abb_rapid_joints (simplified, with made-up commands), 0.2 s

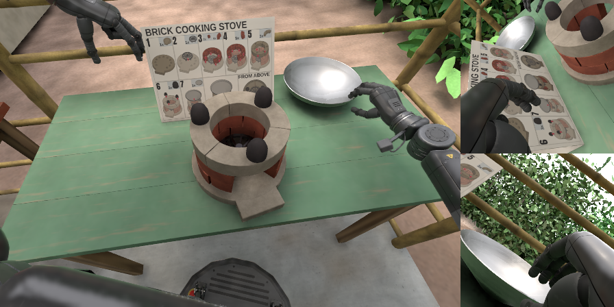R joints 40 42 -34 74 -54 20 104, 666 -257 889, 64 39 -66, 56 34 75, 27, tips 15 26 124, 21 68 126, 4 68 125, -12 68 122, -28 70 109. L joints 106 61 -87 68 122 -86 -58, 519 383 1059, 0 0 -100, -37 93 0, 85, tips 15 4 125, 24 -96 126, 6 -96 125, -10 -40 66, -21 -39 60. Torso joints 262. Base. Head 11 52. Camera 98 16 1341, 56 12 -82, 20 -98 -1
T_ROB_R: MoveAbsJ [39.6,41.8,-33.6,74.3,-54.0,19.6,104.2], v10, fine, tool0;
T_ROB_R: g_MoveTo 27.3;
T_ROB_R: Set_thumb [15.1,25.8,124.5];
T_ROB_R: Set_index [21.1,67.9,125.7];
T_ROB_R: Set_middle [3.8,68.1,125.4];
T_ROB_R: Set_ring [-12.1,68.2,121.8];
T_ROB_R: Set_little [-27.8,70.1,109.3];
T_ROB_L: MoveAbsJ [106.1,61.2,-87.4,67.9,122.4,-85.7,-58.4], v10, fine, tool0;
T_ROB_L: g_MoveTo 85.1;
T_ROB_L: Set_thumb [14.5,3.6,124.6];
T_ROB_L: Set_index [23.8,-96.5,125.6];
T_ROB_L: Set_middle [6.3,-96.4,125.3];
T_ROB_L: Set_ring [-9.9,-40.4,66.1];
T_ROB_L: Set_little [-21.2,-38.8,59.9];
Set_torso [262.4];
Set_base [0.0,0.0,0.0];
Set_head [11.5,51.5];

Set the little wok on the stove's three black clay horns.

T_ROB_R: MoveAbsJ [40.2,38.5,-32.4,70.1,-53.8,21.3,100.9], v100, fine, tool0;
T_ROB_R: g_MoveTo 27.0;
T_ROB_R: Set_thumb [15.1,25.6,124.8];
T_ROB_R: Set_index [21.1,67.3,125.4];
T_ROB_R: Set_little [-27.2,70.8,109.3];
T_ROB_L: MoveAbsJ [106.1,61.1,-87.4,67.8,122.4,-85.7,-58.4], v10, fine, tool0;
T_ROB_L: Set_thumb [14.7,3.8,124.5];
T_ROB_L: Set_index [23.7,-96.7,125.6];
T_ROB_L: Set_middle [6.3,-96.4,125.2];
T_ROB_L: Set_ring [-10.0,-40.4,65.3];
T_ROB_L: Set_little [-20.9,-38.7,59.9];
Set_base [0.0,-0.2,0.0];
